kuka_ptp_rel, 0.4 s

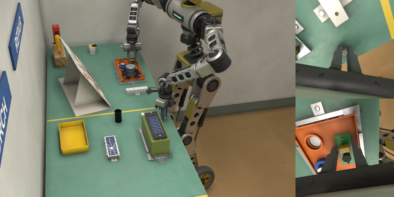R joints 65 82 -104 134 -121 66 -18, 250 -301 39, 0 0 -100, -98 22 0, 33. L joints 86 66 -124 115 70 -57 -2, 336 300 15, 0 0 -100, -85 -53 0, 12. Torso joints 451. Base. Camera 1064 1606 1090, -37 -75 -54, -90 43 1

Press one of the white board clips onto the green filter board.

R: PTP_REL {A1 4.77, A2 -0.71, A3 5.52, A4 -4.00, A5 9.91, A6 4.82, A7 -7.13}
L: PTP_REL {A1 1.40, A2 -0.21, A3 1.56, A4 7.33, A5 -1.53, A6 -4.59, A7 6.88}
L: GRIP(0.3)
